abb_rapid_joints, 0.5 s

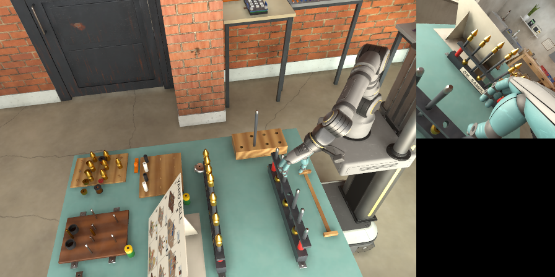R joints -33 15 16 89 -37 55 62, 448 307 237, 0 -1 -100, 100 1 0, 39, tips 13 13 105, 20 65 105, 5 65 105. Torso joints 550. Base. Camera 755 892 1070, -5 -68 -73, -99 12 -5
MoveAbsJ [-32.8,15.0,15.7,89.0,-37.4,55.4,62.1], vmax, fine, tool0;
g_MoveTo 38.8;
Set_thumb [12.6,13.5,104.7];
Set_index [19.9,65.0,105.0];
Set_middle [5.2,64.8,105.1];
Set_torso [549.7];
Set_base [0.0,0.0,0.0];

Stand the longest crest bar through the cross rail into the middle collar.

MoveAbsJ [-20.2,1.1,10.1,99.5,-24.2,49.2,40.8], vmax, fine, tool0;
g_MoveTo 38.9;
Set_thumb [12.4,13.4,104.7];
Set_middle [5.3,64.9,105.1];
Set_base [0.1,0.1,0.0];
